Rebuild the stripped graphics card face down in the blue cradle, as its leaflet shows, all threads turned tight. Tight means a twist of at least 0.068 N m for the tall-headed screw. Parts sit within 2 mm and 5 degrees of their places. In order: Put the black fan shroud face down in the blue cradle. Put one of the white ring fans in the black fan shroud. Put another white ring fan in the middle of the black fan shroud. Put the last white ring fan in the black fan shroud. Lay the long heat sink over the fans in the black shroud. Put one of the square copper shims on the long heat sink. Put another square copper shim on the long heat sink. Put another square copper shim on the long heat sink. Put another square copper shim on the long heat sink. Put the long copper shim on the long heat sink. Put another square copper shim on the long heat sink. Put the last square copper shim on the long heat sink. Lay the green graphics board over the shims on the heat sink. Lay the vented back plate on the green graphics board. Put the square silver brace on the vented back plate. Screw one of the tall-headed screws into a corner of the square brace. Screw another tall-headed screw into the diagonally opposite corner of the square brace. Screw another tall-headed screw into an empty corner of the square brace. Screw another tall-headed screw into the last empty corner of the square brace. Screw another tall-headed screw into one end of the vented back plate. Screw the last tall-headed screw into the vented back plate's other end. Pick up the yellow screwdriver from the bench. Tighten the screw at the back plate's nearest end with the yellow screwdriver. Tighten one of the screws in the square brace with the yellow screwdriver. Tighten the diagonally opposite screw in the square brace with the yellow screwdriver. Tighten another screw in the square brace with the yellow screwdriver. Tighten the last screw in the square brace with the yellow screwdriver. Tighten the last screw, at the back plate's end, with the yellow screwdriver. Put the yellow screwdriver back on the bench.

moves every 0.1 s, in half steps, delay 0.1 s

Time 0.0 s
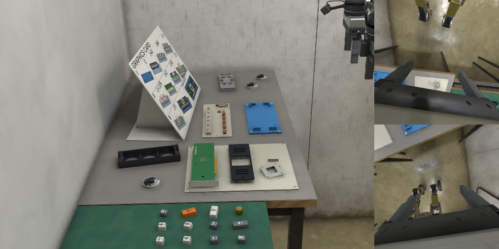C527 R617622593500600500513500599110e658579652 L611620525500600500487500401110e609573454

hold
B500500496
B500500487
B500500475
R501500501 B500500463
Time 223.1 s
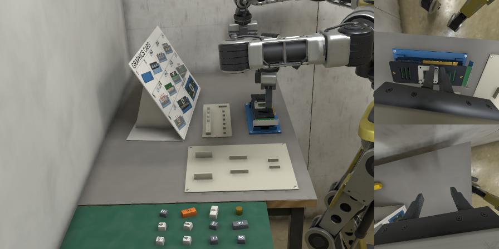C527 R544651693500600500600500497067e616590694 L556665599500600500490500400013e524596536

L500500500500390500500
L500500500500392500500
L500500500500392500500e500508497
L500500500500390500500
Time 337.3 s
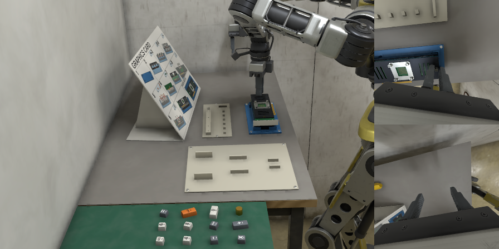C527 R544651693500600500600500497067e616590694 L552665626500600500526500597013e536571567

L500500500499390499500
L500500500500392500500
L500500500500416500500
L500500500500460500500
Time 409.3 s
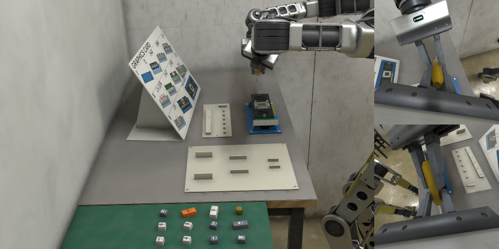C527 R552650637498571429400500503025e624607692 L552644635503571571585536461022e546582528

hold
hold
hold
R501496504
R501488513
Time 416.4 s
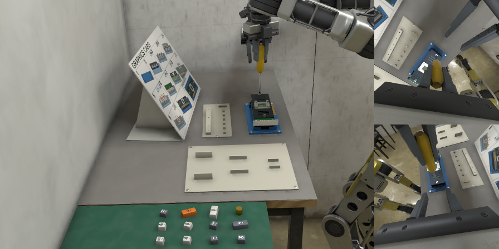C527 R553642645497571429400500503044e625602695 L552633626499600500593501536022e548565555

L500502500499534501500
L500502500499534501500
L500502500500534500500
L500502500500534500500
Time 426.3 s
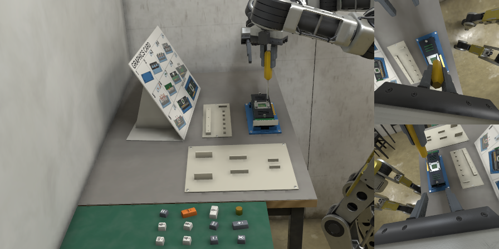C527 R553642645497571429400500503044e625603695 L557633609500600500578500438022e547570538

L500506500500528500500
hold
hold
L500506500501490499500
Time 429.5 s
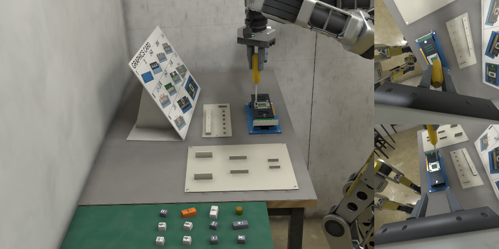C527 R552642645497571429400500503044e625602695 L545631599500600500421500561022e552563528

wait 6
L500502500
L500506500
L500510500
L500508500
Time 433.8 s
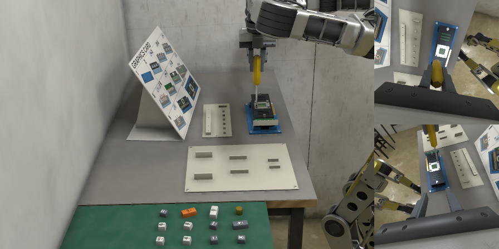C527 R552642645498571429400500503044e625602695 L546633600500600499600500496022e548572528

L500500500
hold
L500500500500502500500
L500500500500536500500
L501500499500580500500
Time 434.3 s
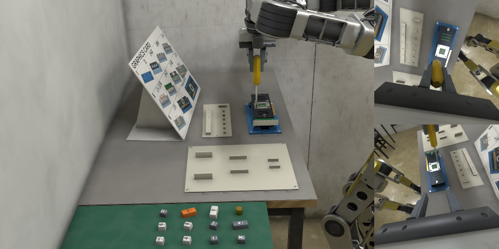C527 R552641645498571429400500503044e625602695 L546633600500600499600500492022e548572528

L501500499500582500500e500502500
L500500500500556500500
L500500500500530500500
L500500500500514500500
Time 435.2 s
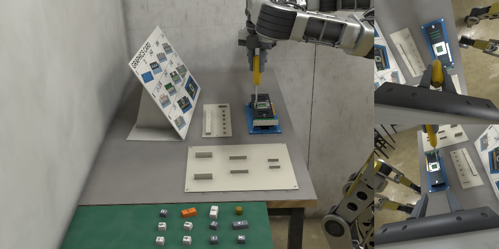C527 R552642645498571429400500503044e625602695 L546633600500600500584500446022e548573528

L500500500500496500500
L500500500500486500500
L500500500500476500500
L500496500500482500500
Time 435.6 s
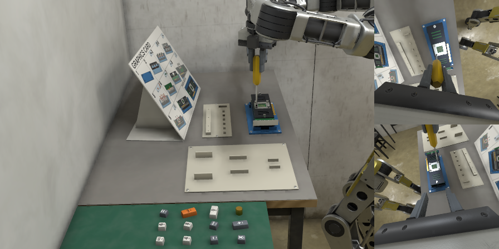C527 R552642645498571429400500503044e625602695 L546633600500600500588500452022e548573528

L500492500
L500488500
L500488500500498500500
L500492503500484500500
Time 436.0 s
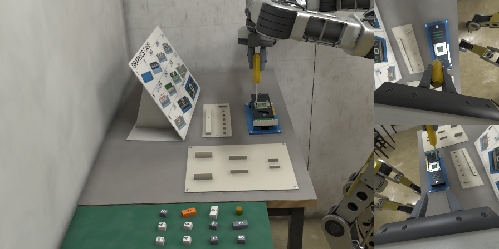C527 R552642645498571429400500503044e625602695 L546631600500600500590500457022e548572528

L500496503500466500500
L500498506500438500500
L500498508500412500500e503484511
L500498511500400500500
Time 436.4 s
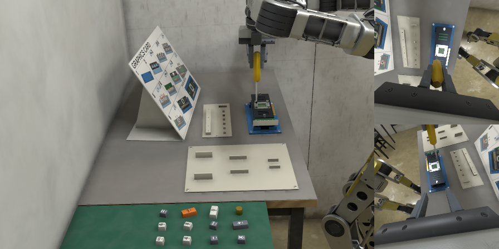C527 R552642645498571429400500503044e625602695 L546630601500600500600500492022e548571529

L500496514501396501500
L498496513501396501500e504480513
L498498510500396500500
L500500511501394499500
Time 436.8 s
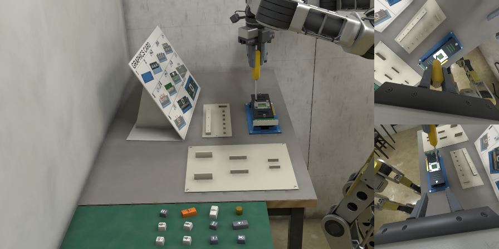C527 R552641645498571429400500503044e625602695 L546629603500600500577501564022e549567531

L500500511500394500500
L500502511500396500500e504482516
L501504513500396500500e505480514
L500502511500394500500e505482514
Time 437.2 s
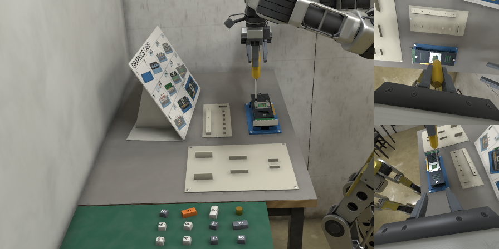C527 R552641645498571429400500503044e625602695 L546630605500600500518500598022e550564534

L500502511500396500500e505482514
L498504510500408500500e505484514
L498504510500422500500
L498502507501444501500
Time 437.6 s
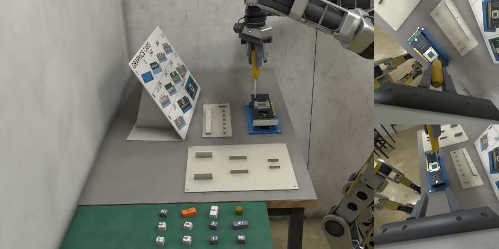C527 R553642645498571429400500503044e625602695 L546631608500600500440500580022e551560538

L500500503500466500500
L501500501500484500500
hold
hold
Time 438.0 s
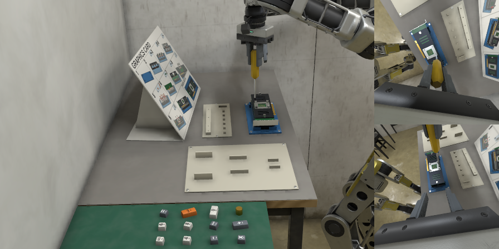C527 R552642645498571429400500503044e625602695 L546631609500600500423500564022e551559539

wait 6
L501500499
L504500499
L503502500
L500506500
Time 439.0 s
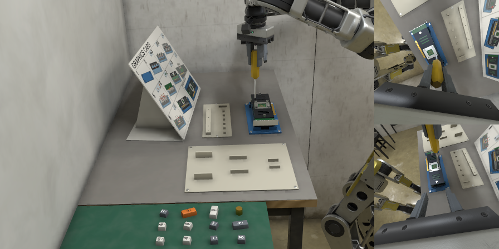C527 R552642645498571429400500503044e625602695 L546631609500600500423500564022e551559539

L500510500
L500508500
L500506500
L500508500
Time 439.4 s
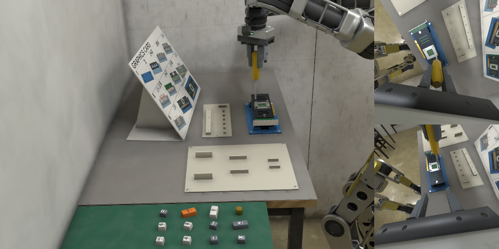C527 R553641645497571429400500503044e625602695 L546632609500600500423500564022e551559539

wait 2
L499502499
L499496499
L500494500
hold
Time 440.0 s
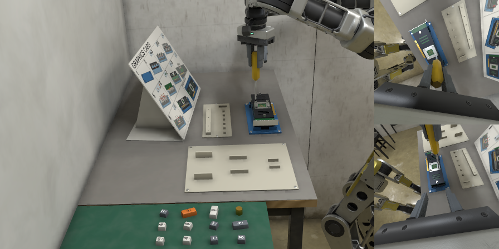C527 R552642645498571429400500503044e625603695 L546632609500600500423500564022e551560539

L500498500
L500502500
L500506500
L500508500
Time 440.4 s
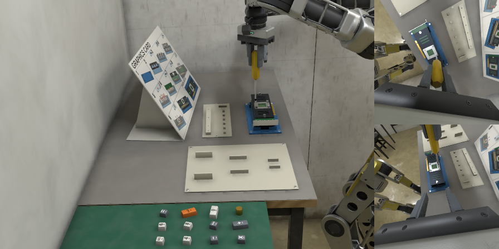C527 R552642645498571429400500503044e625602695 L546632609500600500423500564022e551559539

L500506500
L500508500
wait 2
L499502499
L499496499
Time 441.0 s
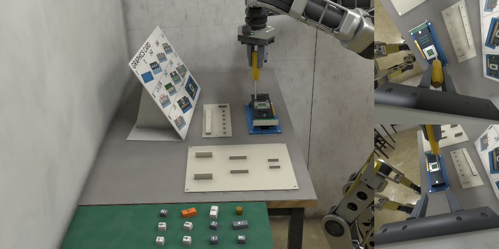C527 R553641645497571429400500503044e625602695 L546632609500600500423500564022e551560539

L499494499
L499496499
hold
L499502499
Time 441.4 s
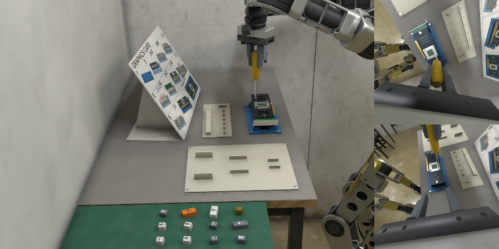C527 R553642645498571429400500503044e625603695 L546632609500600500423500564022e551560539

L500504500
L500508500
L500510500
L500512500
hold
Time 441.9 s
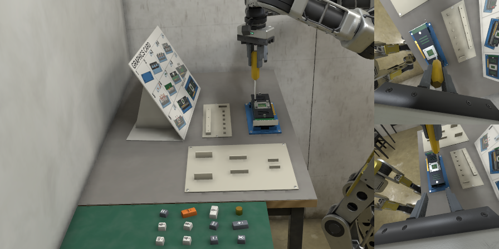C527 R553641645497571429400500503044e625602695 L546632609500600500423500564022e551560539

hold
L500506500
L500500500
L500498500501500499500
L501498501503500497500
L501500501
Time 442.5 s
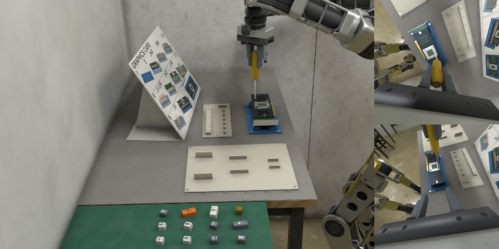C527 R552642645498571429400500503044e625603695 L546632609500600500423500564022e551560539

hold
L499504501
L500508500
L500508500
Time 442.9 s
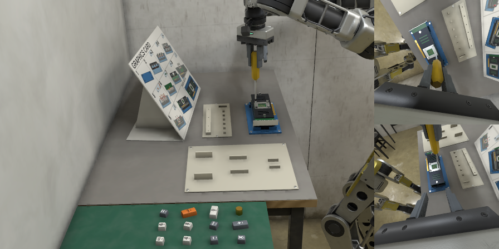C527 R553641645497571429400500503044e625602695 L546632609501600501423500564022e551560538

L501508501
hold
hold
hold
L500502500
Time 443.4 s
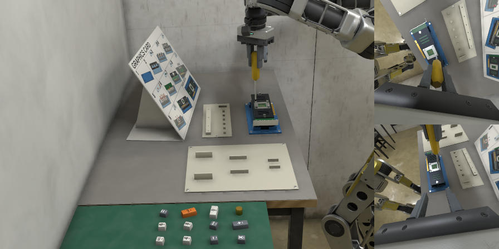C527 R553641645497571429400500503044e625602695 L546632609501600500423500564022e551560539

L500496500
L500494500
L500496500501500501500
hold
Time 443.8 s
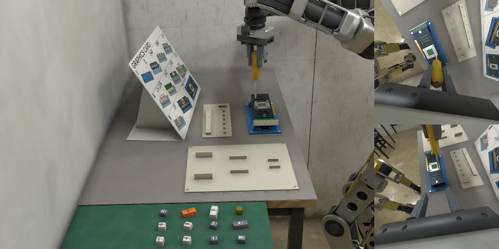C527 R552642645498571429400500503044e625603695 L546632609501600501423500564022e551560538

L500502500
L500504500
L500508500
L500510500
L500512500
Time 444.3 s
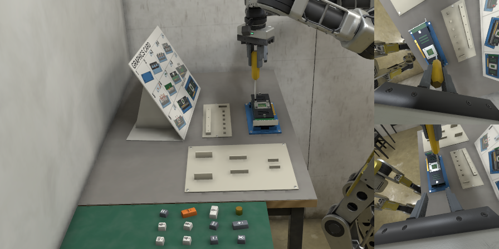C527 R553641645497571429400500503044e625602695 L546632609500600501423499564022e551560538

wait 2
L500506500
L500500500
L500498500499500499500
L501498499497500500500
hold
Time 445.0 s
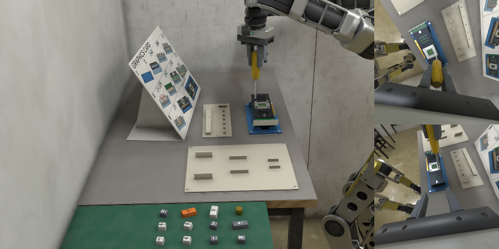C527 R552642645498571429400500503044e625603695 L546632609501600501423500564022e551560538

L500502500
L500506500
L500508500
L500506500
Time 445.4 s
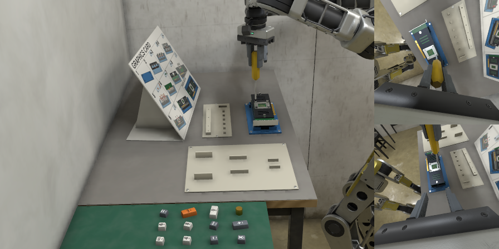C527 R552641645498571429400500503044e625602695 L546632609500600500423500564022e551560539

L500508500
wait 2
L499502499
L499496499
L500494500
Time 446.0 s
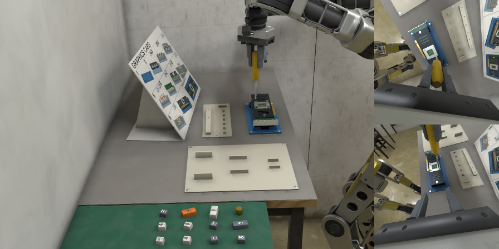C527 R553641645497571429400500503044e625603695 L546632609500600500423500564022e551560539

hold
L500500500
Le503494500
L500506500
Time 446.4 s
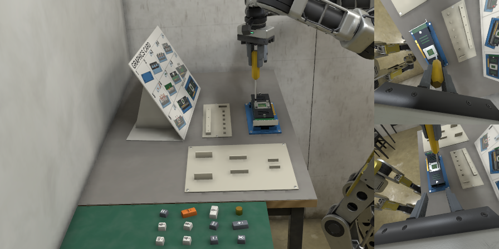C527 R553642645498571429400500503044e625602695 L546632609500600500423500564022e551560539

L501506501
L501506499
L499508499
hold
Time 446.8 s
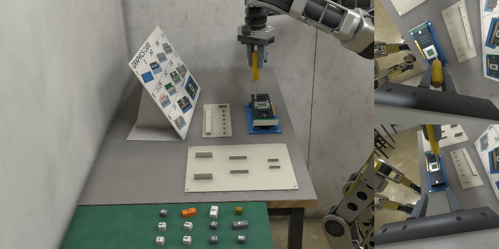C527 R553641645497571429400500503044e625602695 L546632609500600500423500564022e551559539

hold
hold
L501502499
L501496499
L499494499
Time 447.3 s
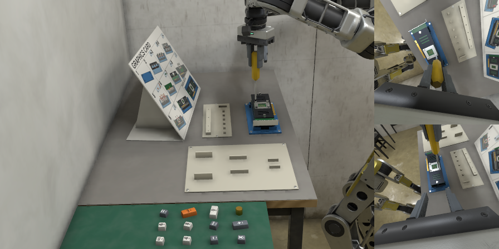C527 R553642645497571429400500503044e625603695 L546632609500600500423500564022e551559539

hold
L499500499
L499502499
L500504500
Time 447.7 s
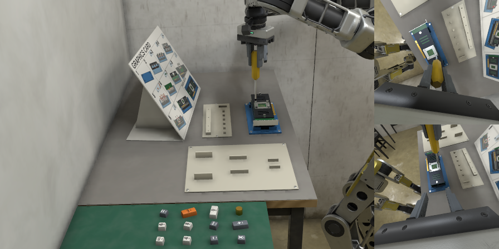C527 R552642645498571429400500503044e625602695 L546632609500600500423500564022e551559539

L500508500
L500510500
L500512500
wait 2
L500504500
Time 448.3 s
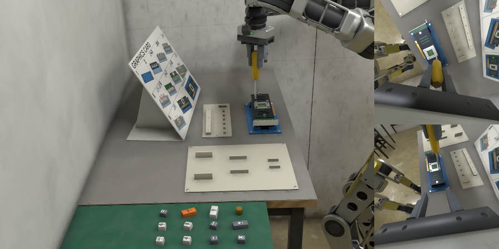C527 R553641645497571429400500503044e625602695 L546632609500600500423500564022e551559539

L500498500
L499496501
L500496503
L501500504
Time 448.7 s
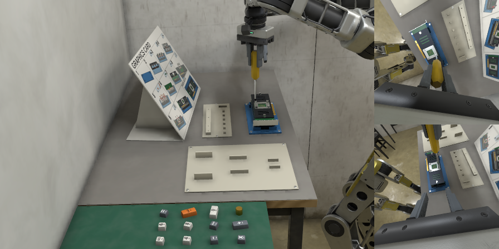C527 R552642645498571429400500503044e625603695 L546631609500600500423500564022e551559539

hold
L500504500
L500506500
L500508500
L500510500
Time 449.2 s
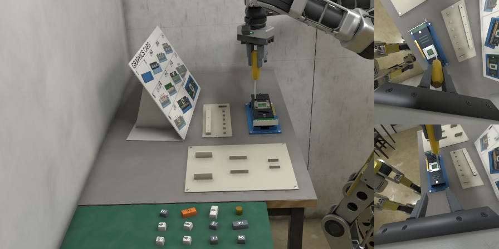C527 R553641645497571429400500503044e625602695 L546632609500600500423500564022e551559539

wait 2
L499504499
L499498499
L500496497
hold
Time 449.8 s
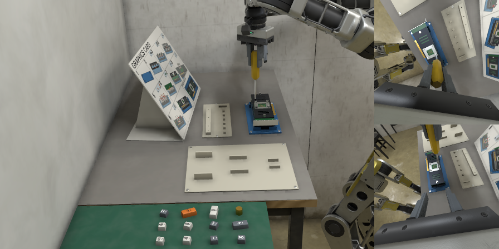C527 R552642645498571429400500503044e625603695 L546632609500600500423500564022e551559539

L501500499
L500502500
L500506500
L500506500
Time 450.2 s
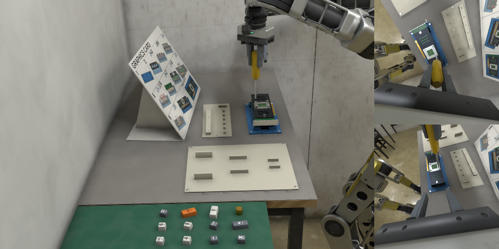C527 R553641645498571429400500503044e625602695 L546632609500600500423500564022e551559539

L500506500
L500506500
hold
hold
L500506500500542500500
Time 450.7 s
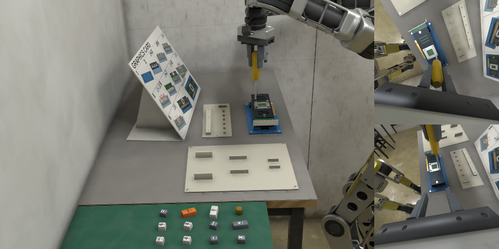C527 R553641645497571429400500503044e625602695 L546632609500600500423500564022e551560539

L500506500500584500500
L499506499500598500500e493514496
L500504497500600500500
L501504499499600501500
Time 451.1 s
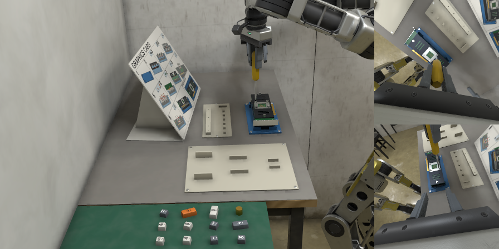C527 R553641645498571429400500503044e625602695 L546632609500600500462500593022e550562539

L500504500497596500500
L499504499497574500500
L500504497499548499500
L500504497499536501500
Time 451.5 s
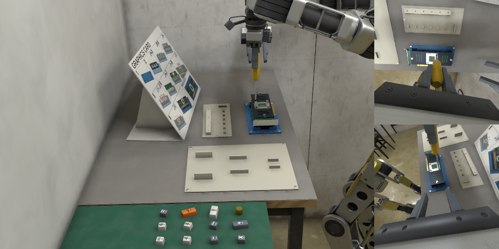C527 R553642645497571429400500503044e625602695 L546633609500600500527500596022e548565538

L500504497497534500500
L500504497497534500500e500500503
L500504497497540500500
L500504497497562500500
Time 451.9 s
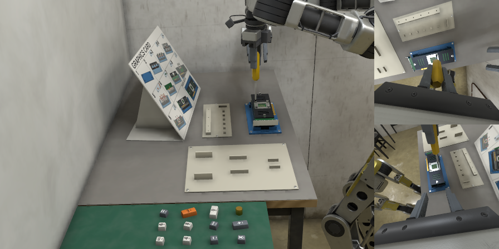C527 R553642645497571429400500503044e625602695 L546633609500600501551500586022e548566538

L499504496497582500500
L499504496497570500500
L499504496499548501500
L500504497497538503500e500498503
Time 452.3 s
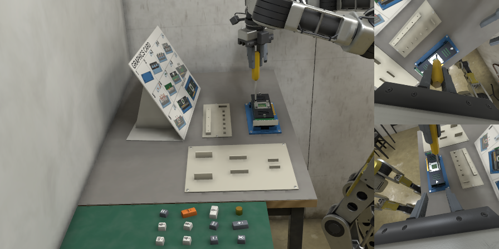C527 R553641645497571429400500503044e625602695 L546633609500600501585500552022e547568537

L499504499496536501500
L499504499496536501500
L499504496497534500500
L499504496499534501500
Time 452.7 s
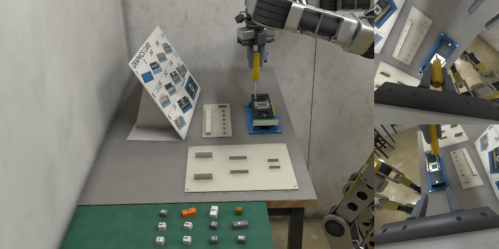C527 R553641645497571429400500503044e625602695 L546633609500600501596500528022e547569537

L499504496497534503500
L497504497497536503500
L497504497496536501500
L497504497496534501500
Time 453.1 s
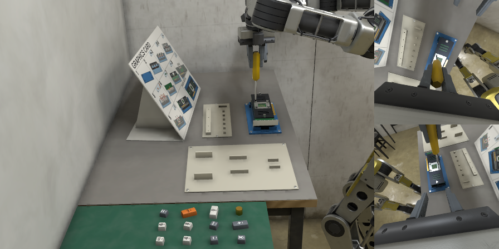C527 R553641645497571429400500503044e625602695 L546633609500600501600500507022e547570537

L497504497497534503500
L497504497497536503500e500500503
L497504497497536503500
L497504497497534503500
